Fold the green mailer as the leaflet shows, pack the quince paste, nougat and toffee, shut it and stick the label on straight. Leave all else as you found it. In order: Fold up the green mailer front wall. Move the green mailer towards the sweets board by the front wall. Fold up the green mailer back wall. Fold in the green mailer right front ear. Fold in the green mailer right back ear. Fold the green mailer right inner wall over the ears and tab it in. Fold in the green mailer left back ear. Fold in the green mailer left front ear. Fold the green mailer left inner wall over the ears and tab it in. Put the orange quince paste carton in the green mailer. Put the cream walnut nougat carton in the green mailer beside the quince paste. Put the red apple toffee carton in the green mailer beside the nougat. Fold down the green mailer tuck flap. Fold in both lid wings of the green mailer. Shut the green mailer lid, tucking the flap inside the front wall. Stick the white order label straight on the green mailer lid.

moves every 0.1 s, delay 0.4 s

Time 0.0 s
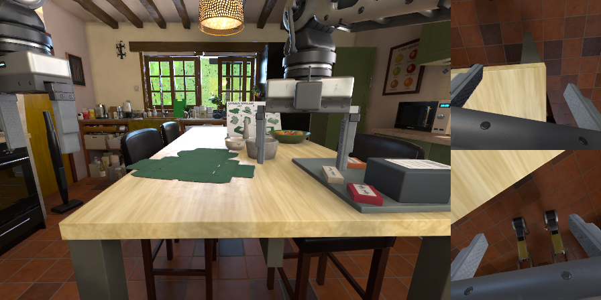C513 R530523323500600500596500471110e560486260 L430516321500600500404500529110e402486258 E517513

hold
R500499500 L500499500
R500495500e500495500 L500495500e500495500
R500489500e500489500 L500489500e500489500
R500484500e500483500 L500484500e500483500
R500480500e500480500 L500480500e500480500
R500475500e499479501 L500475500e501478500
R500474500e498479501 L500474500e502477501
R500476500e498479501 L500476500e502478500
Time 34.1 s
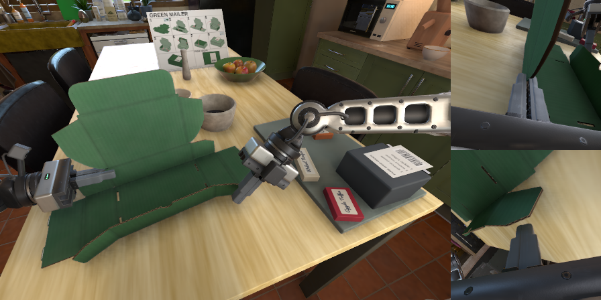C542 R506589309440574470579561492000e604531300 L434586326588515544545497411002e379558232 E485542

R467494513e473494519
R465496500
R467499490
R473501483 L500505500
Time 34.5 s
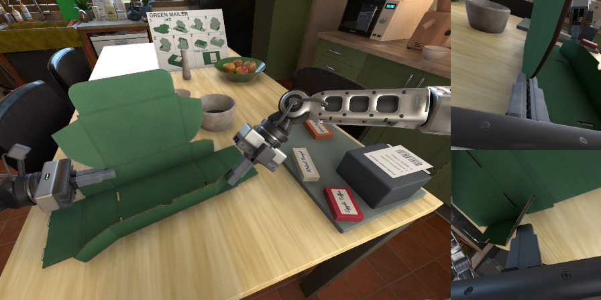C542 R501588321437571468577564491000e599533305 L434586326588515545546497411002e378558232 E485542

R480502479
R489502484
R496502491
hold
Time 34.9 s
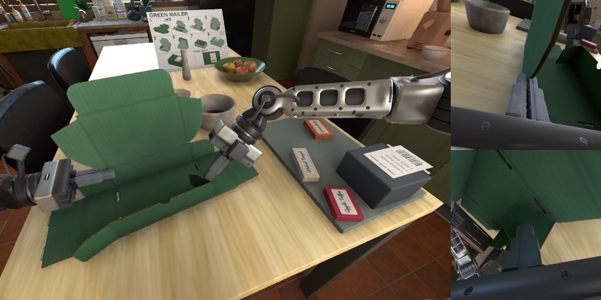C542 R487587320437571468577564491000e588532312 L434586326588515545545497411002e379559232 E485542

R500501499
hold
R500499500
R501489501
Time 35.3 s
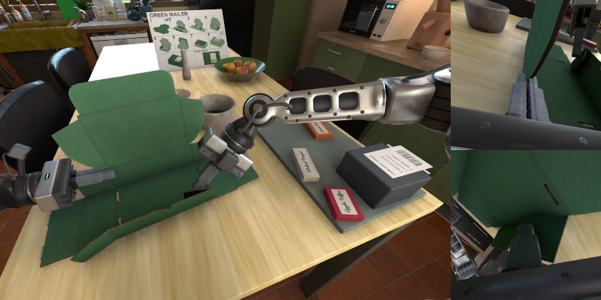C542 R483587314437571468577564491000e585532313 L434586326588516544545497411002e379558232 E485542

R503477500
R509477489
R514486475e520488489
R516500471e518494489
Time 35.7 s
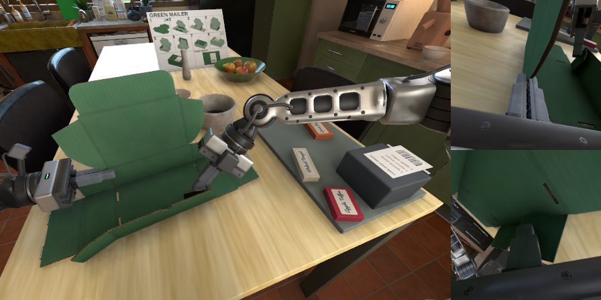C542 R483587314437571468577564491000e585532313 L434586326588516544545497411002e379558232 E485542

R514512475e515500491
R508517489e507506496
R502514503
R497506513
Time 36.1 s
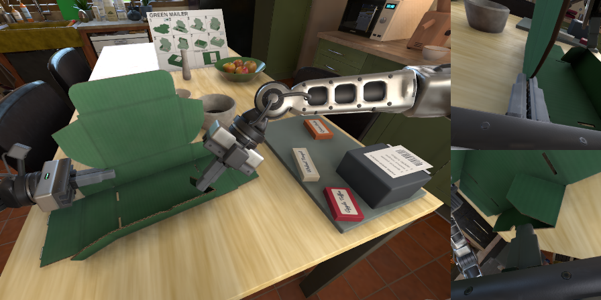C542 R488579308437571468576564491000e590527310 L434586326588516544545497411002e379558232 E485542

R495495518
R498486519
R502480519
R504485521500503501500
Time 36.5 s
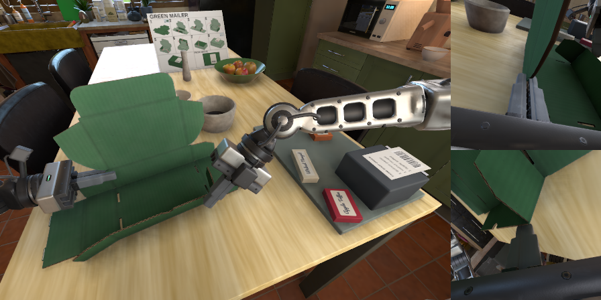C542 R491586304437571468576564491000e594530308 L434587326588516544545497411002e379559232 E485542

R504495526499506501500
R504502539499510500500
R504503553498514500500e496500502
R504503561498516500500
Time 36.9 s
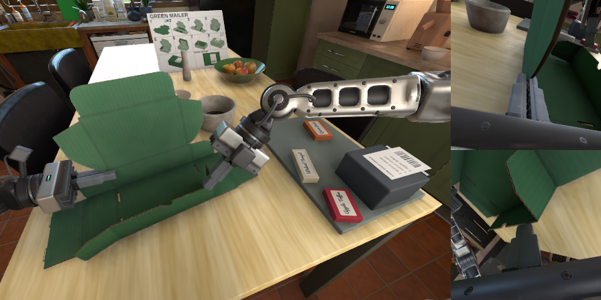C542 R490580312437571468576564491000e593529309 L434587326588515545546497411002e379559232 E485542

R504503563498516500500
R496505561497514500500
R487508558497513500500
R478512546497510500500
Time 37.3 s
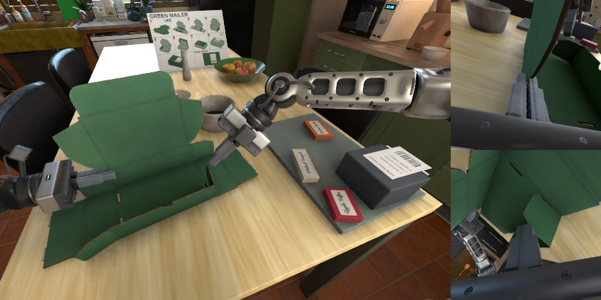C542 R492579330432570477573564477000e593529309 L434586326588515545546497411002e379558232 E485542

R475517531498507500500
R482518509e483506505
R493517491e500502500
R506510479504502501500
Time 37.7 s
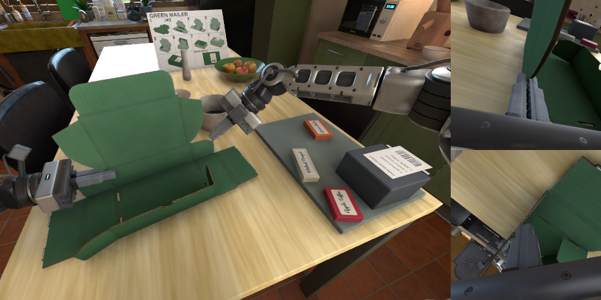C542 R490582355429569488567563460000e584532314 L434586326588515545546497411002e379558232 E485542

R513504473507503502500
R511501469512503503500
R503500467516502504500
R490499467516498503500
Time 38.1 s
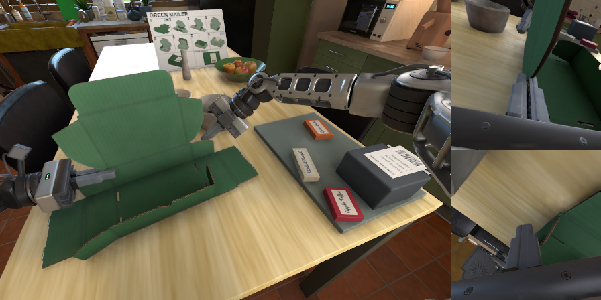C542 R484588357428569491565562457000e576535317 L434586326588515545546497411002e379558232 E485542

R480499469514493501500
R470500479512491500500e477484511
R467501489510492499500
R471501497506494499500
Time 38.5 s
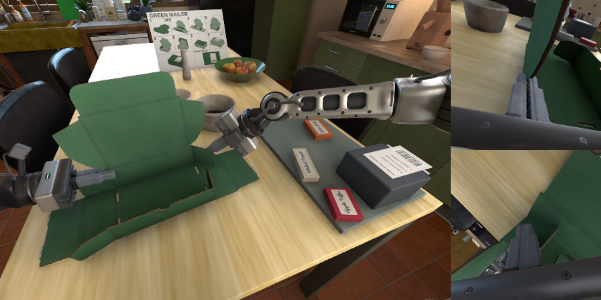C542 R487589345425565507560573467000e589531311 L434586326589516544545497411002e379558232 E485542

R479501501503497499500
R489500503501499500500
hold
hold
